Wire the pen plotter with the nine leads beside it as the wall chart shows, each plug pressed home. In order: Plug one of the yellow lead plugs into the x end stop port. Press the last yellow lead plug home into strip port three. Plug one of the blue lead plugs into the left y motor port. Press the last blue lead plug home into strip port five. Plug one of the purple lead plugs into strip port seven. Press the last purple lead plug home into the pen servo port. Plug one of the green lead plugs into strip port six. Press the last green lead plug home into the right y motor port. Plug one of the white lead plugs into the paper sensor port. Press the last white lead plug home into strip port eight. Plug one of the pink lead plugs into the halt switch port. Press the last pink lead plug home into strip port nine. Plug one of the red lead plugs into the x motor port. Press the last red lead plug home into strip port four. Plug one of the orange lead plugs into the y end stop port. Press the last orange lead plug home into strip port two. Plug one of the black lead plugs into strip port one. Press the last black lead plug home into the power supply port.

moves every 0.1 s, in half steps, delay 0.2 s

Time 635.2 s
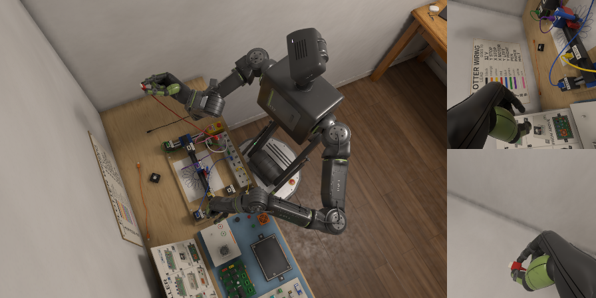C568 R451706382416465459457500590005t517532625i516560626m507545565r490542558l478541553e484789416 L501801301461574446581500442008t515470625i515436625m506457574r490460566l479461559e609784297

R513474420498498506500t500507498i501493498e522456462
R512476428498498504500t500508498e512448476
R510478438498498504500t500510497i501491497m500500499e506442484
R508482448t500511497i501489496r499500499l500501499e504448492
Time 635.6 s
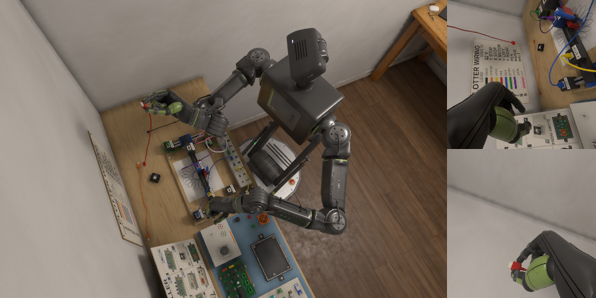C568 R454700362418461459455500590005t517532625i516559626m507545565r490542558l478541553e490780405 L501801301461574446581500442008t515470625i515436625m506457574r490460566l479461559e609784297

R506484454500498502500t501512497i502487496m500500498e508454488
R506486462498498502500t501513496i502486495r500501499e512458490
R506488470t501509497i502491497r500501499l500500499e510462492
R504492482t501507498i501493498e506478498
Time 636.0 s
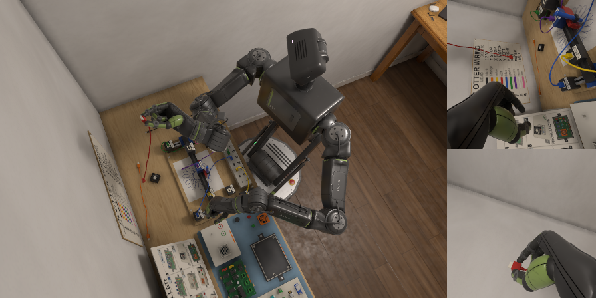C568 R456697350419459459455500589005t516532625i516559626m507545564r490542557l478542552e492768402 L501801301461574446581500442008t515470625i515436625m506457574r490460566l479461559e609784297

Rm500500501r500499500l501500500
Rt500507498r500499501l501500501
Rm500500502
hold
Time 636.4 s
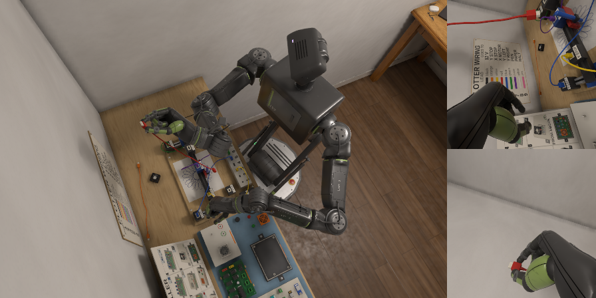C568 R456696346419458459455500589005t517532624i516559626m507545563r490543556l478542551e493763401 L501801301461574446581500442008t515470625i515436625m506457574r490460566l479461559e609784297

hold
hold
R500496506
hold
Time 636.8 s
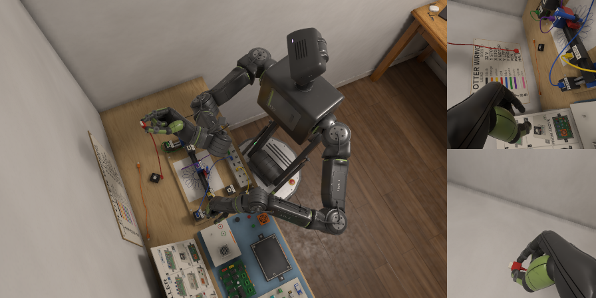C568 R456696347419458459455500589005t516532624i516559626m507545565r490542557l478542552e493763401 L501801301461574446581500442008t515470625i515436625m506457574r490460566l479461559e609784297

hold
hold
hold
hold
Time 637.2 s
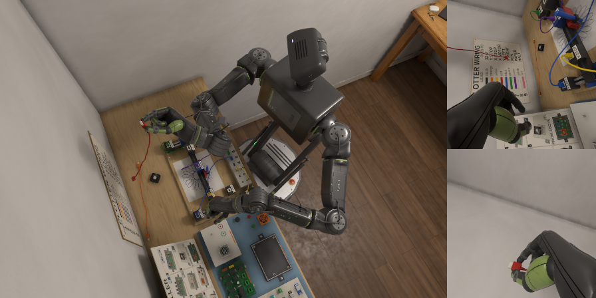C568 R456696347419458459455500589005t516532624i516559626m507545565r490542557l478542552e493763401 L501801301461574446581500442008t515470625i515436625m506457574r490460566l479461559e609784297

hold
hold
hold
hold
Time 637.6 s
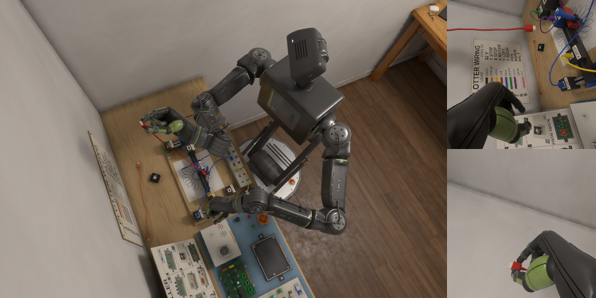C568 R456695347419458459455500589005t516532624i516559626m507545565r490542557l478542552e493763401 L501801301461574446581500442008t515470625i515436625m506457574r490460566l479461559e609784297

hold
hold
hold
hold
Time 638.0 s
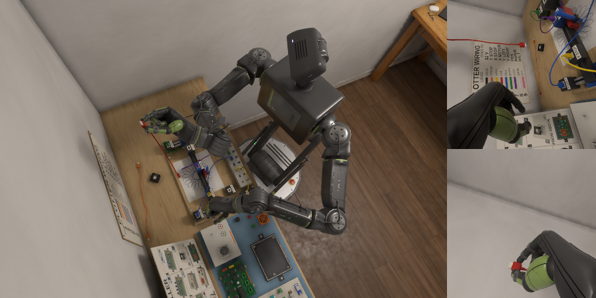C568 R456695347419458459455500589005t516532624i516559626m507545565r490542557l478542552e493763401 L501801301461574446581500442008t515470625i515436625m506457574r490460566l479461559e609784297

hold
hold
hold
hold
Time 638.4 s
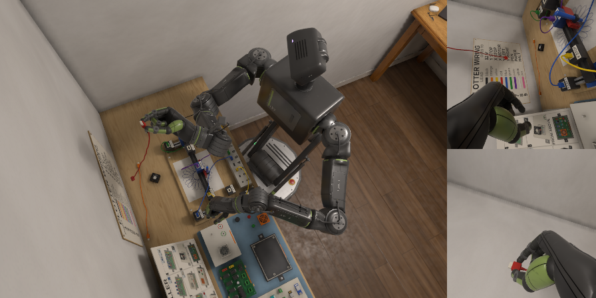C568 R456696347419458459455500589005t516532624i516559626m507545565r490542557l478542552e493763401 L501801301461574446581500442008t515470625i515436625m506457574r490460566l479461559e609784297

hold
hold
hold
hold
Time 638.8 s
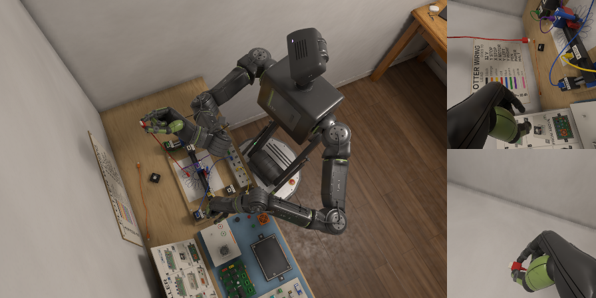C568 R456695347419458459455500589005t516532624i516559626m507545565r490542557l478542552e493763401 L501801301461574446581500442008t515470625i515436625m506457574r490460566l479461559e609784297

hold
hold
hold
hold
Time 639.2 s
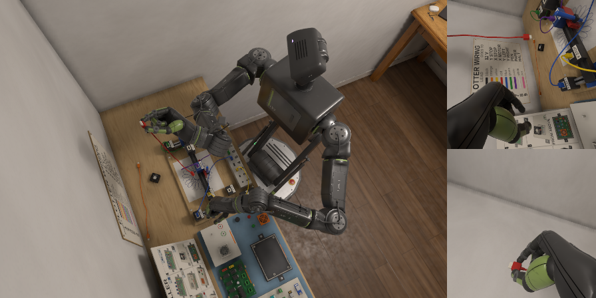C568 R456695347419458459455500589005t516532624i516559626m507545565r490542557l478542552e493763401 L501801301461574446581500442008t515470625i515436625m506457574r490460566l479461559e609784297

hold
hold
hold
hold
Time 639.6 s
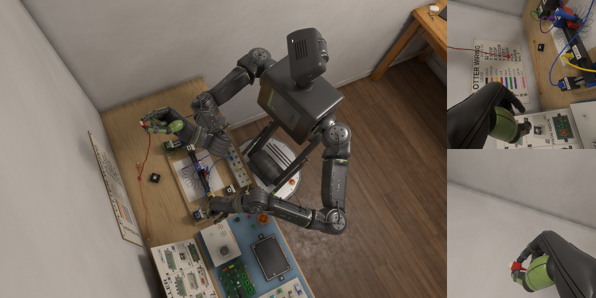C568 R456695347419458459455500589005t516532624i516559626m507545565r490542557l478542552e493763401 L501801301461574446581500442008t515470625i515436625m506457574r490460566l479461559e609784297

hold
hold
hold
hold
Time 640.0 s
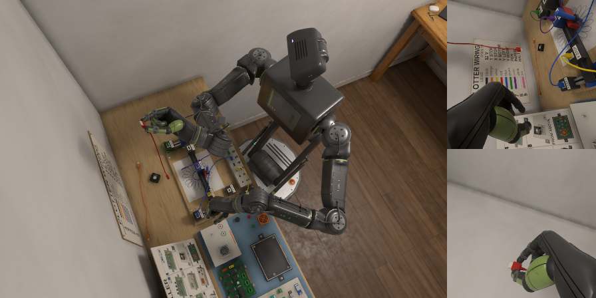C568 R456695347419458459455500589005t516532624i516559626m507545565r490542557l478542552e493763401 L501801301461574446581500442008t515470625i515436625m506457574r490460566l479461559e609784297

hold
hold
hold
hold
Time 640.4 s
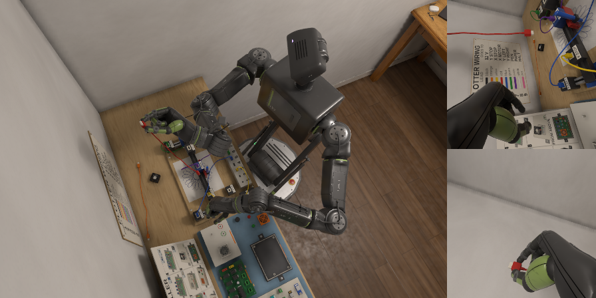C568 R456695347419458459455500589005t516532624i516559626m507545565r490542557l478542552e493763401 L501801301461574446581500442008t515470625i515436625m506457574r490460566l479461559e609784297

hold
hold
hold
hold
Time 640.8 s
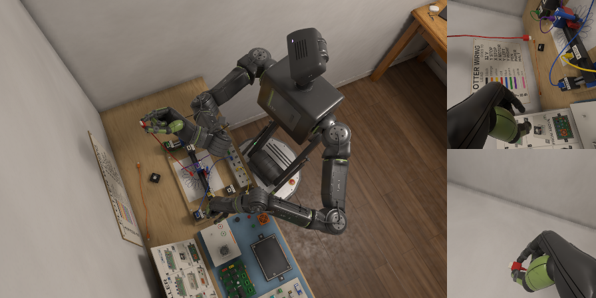C568 R456695347419458459455500589005t516532624i516559626m507545565r490542557l478542552e493763401 L501801301461574446581500442008t515470625i515436625m506457574r490460566l479461559e609784297

hold
hold
hold
hold
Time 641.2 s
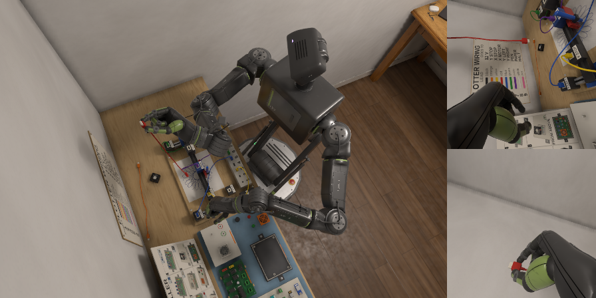C568 R456695347419458459455500589005t516532624i516559626m507545565r490542557l478542552e493763401 L501801301461574446581500442008t515470625i515436625m506457574r490460566l479461559e609784297

hold
hold
hold
hold
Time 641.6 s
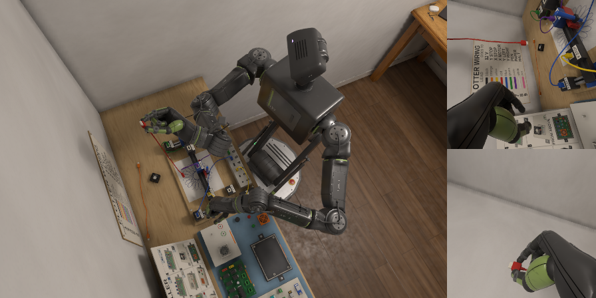C568 R456695347419458459455500589005t516532624i516559626m507545565r490542557l478542552e493763401 L501801301461574446581500442008t515470625i515436625m506457574r490460566l479461559e609784297

hold
hold
hold
hold
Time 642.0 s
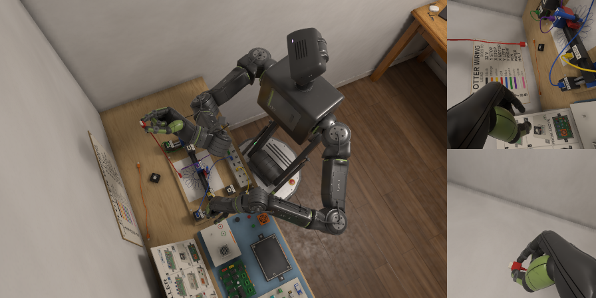C568 R456695347419458459455500589005t516532624i516559626m507545565r490542557l478542552e493763401 L501801301461574446581500442008t515470625i515436625m506457574r490460566l479461559e609784297

hold
hold
hold
hold
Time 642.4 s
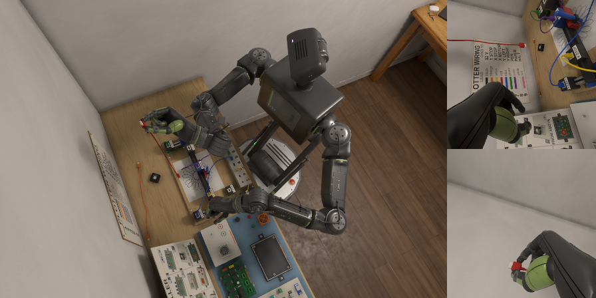C568 R456695347419458459455500589005t516532624i516559626m507545565r490542557l478542552e493763401 L501801301461574446581500442008t515470625i515436625m506457574r490460566l479461559e609784297

hold
hold
hold
hold
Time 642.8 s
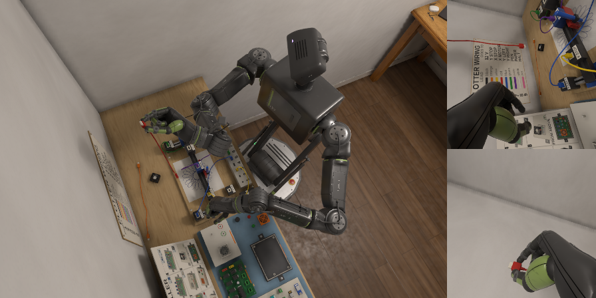C568 R456695347419458459455500589005t516532624i516559626m507545565r490542557l478542552e493763401 L501801301461574446581500442008t515470625i515436625m506457574r490460566l479461559e609784297

hold
hold
hold
hold
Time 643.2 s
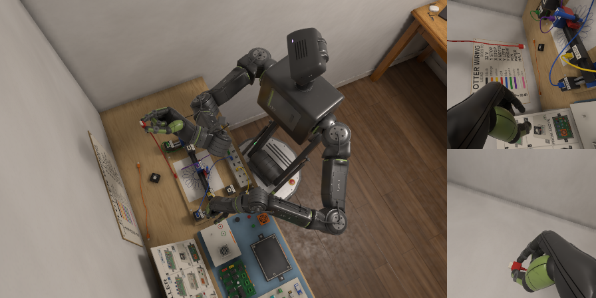C568 R456695347419458459455500589005t516532624i516559626m507545565r490542557l478542552e493763401 L501801301461574446581500442008t515470625i515436625m506457574r490460566l479461559e609784297

hold
hold
hold
hold
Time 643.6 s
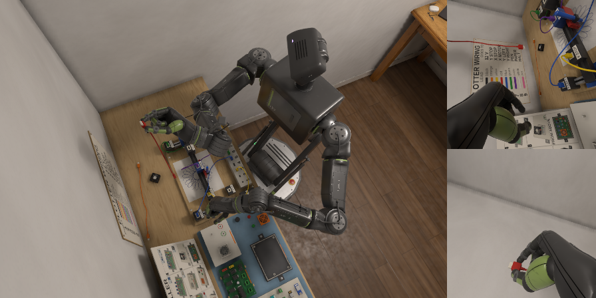C568 R456695347419458459455500589005t516532624i516559626m507545565r490542557l478542552e493763401 L501801301461574446581500442008t515470625i515436625m506457574r490460566l479461559e609784297

hold
hold
hold
hold
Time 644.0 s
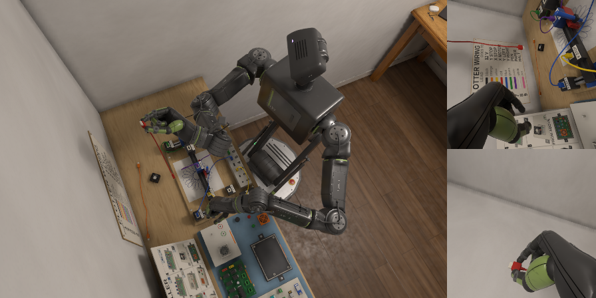C568 R456695347419458459455500589005t516532624i516559626m507545565r490542557l478542552e493763401 L501801301461574446581500442008t515470625i515436625m506457574r490460566l479461559e609784297

hold
hold
hold
hold
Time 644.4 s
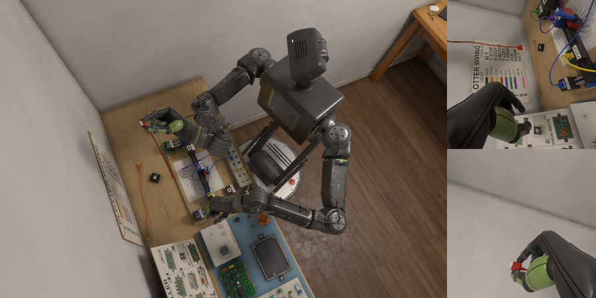C568 R456695347419458459455500589005t516532624i516559626m507545565r490542557l478542552e493763401 L501801301461574446581500442008t515470625i515436625m506457574r490460566l479461559e609784297

hold
hold
hold
hold
